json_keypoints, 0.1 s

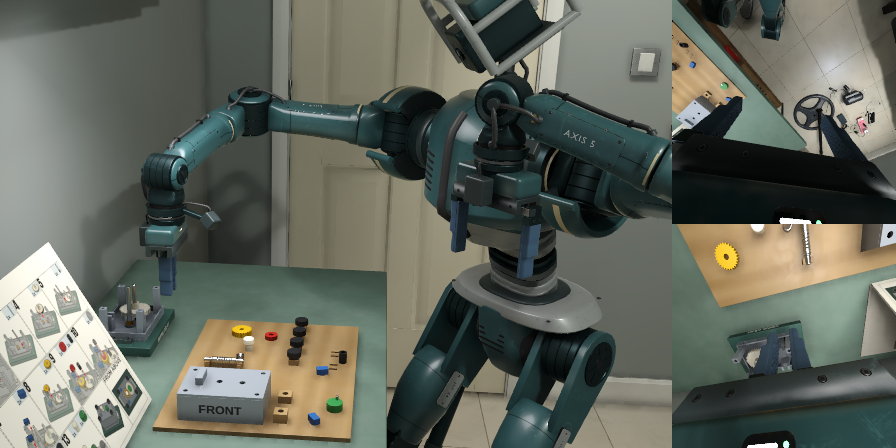R 523 -303 129, 0 -1 -100, 64 77 0, 16. L 308 249 314, 0 0 -100, 0 100 0, 110. Base. Camera 1094 943 671, -58 -76 -30, -80 59 3
{"right": {"points": [522.6, -302.4, 248.8, 511.5, -317.0, 128.9, 534.9, -289.0, 128.8]}, "left": {"points": [307.7, 248.6, 433.9, 307.5, 313.6, 313.9, 307.6, 183.6, 313.9]}, "base": [0.0, 0.0, 0.000]}

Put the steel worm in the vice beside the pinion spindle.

{"right": {"points": [503.6, -251.0, 247.8, 492.2, -265.2, 127.8, 515.5, -237.2, 127.8]}, "left": {"points": [307.7, 248.6, 434.1, 307.6, 313.6, 314.1, 307.7, 183.6, 314.2]}, "base": [-0.1, -0.2, 0.000]}
